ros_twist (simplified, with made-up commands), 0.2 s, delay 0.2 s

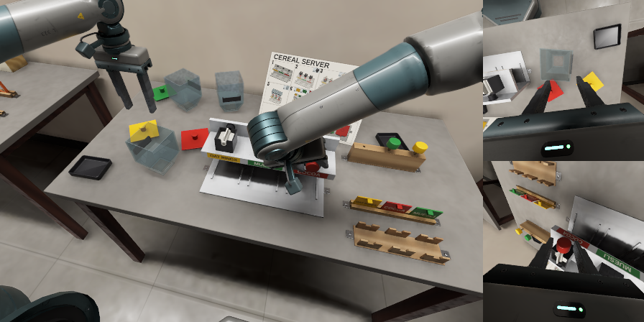R 572 -64 166, 50 -43 -75, 0 87 -50, 52. L 620 451 233, 0 0 -100, -1 100 0, 66. Base. Camera 132 22 640, 64 16 -75, 24 -97 0

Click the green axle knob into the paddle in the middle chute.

right_twist: {linear: {x: -0.086, y: 0.016, z: 0.030}, angular: {x: 0.00, y: -0.03, z: 0.00}}
right_gripper: {position: 0.052}
left_twist: {linear: {x: 0.000, y: 0.000, z: 0.000}, angular: {x: 0.00, y: 0.00, z: 0.00}}
left_gripper: {position: 0.066}
cmd_vel: {linear: {x: 0.000, y: 0.000}, angular: {z: 0.00}}
